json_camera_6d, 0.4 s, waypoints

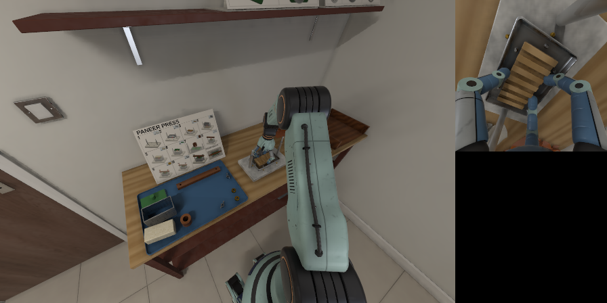R 210 30 897, 0 70 71, -51 -61 61, 57, tips 0 -47 147, 24 18 145, -26 19 145. Base. Camera 712, 0 -70 -71
{"arm": {"position": [0.210, 0.030, 0.897], "rotation": [-0.863, 0.360, -0.354, -0.505, -0.611, 0.610], "gripper": 0.057, "thumb": [0.000, -0.047, 0.147], "index": [0.024, 0.018, 0.145], "middle": [-0.026, 0.019, 0.145]}, "base": [0.000, 0.000, 0.000]}

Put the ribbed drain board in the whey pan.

{"arm": {"position": [0.210, 0.030, 0.896], "rotation": [-0.863, 0.361, -0.354, -0.505, -0.611, 0.609], "gripper": 0.069, "thumb": [0.000, -0.046, 0.147], "index": [0.033, 0.024, 0.147], "middle": [-0.035, 0.024, 0.147]}, "base": [0.000, 0.000, 0.000]}
